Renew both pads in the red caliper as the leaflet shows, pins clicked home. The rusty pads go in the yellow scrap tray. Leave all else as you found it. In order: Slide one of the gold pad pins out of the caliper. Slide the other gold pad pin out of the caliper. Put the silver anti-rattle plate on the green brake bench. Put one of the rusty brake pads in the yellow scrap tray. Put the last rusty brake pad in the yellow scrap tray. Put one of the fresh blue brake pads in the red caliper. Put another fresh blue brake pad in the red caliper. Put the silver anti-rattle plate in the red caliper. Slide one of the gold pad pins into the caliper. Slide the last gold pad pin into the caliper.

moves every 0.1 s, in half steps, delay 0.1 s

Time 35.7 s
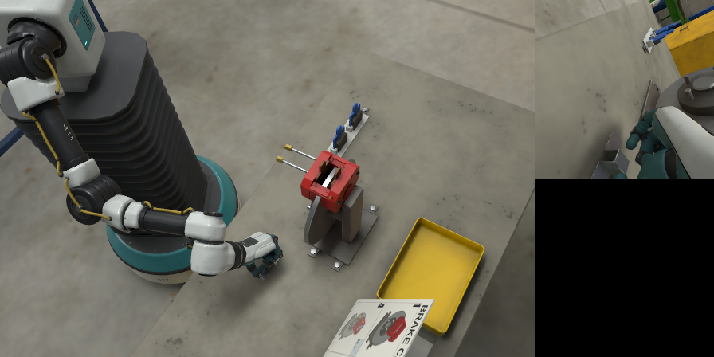C558 R467791366533592479556498583018t517524606i517570608m507544574r490541566l479539560e369739390

R517394526
R518386530500498503500
R520382535
R518382533501496501500
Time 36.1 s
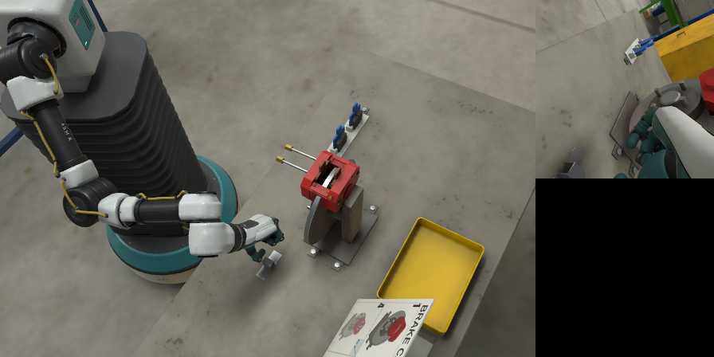C558 R469772370532592480554499584018t517524606i517570608m507544574r490541566l479539560e370735387

R520382535
R521384536
R526386540500498500500
R531388543499498499500
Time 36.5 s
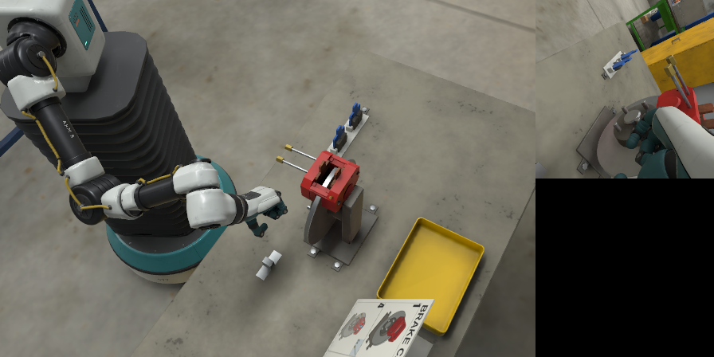C558 R473750377532593481553499585018t517524606i517570608m507544574r490541566l479539560e377731387

R543394545
R557404547499500499500
R572420545499504499500
R585436546500506497500
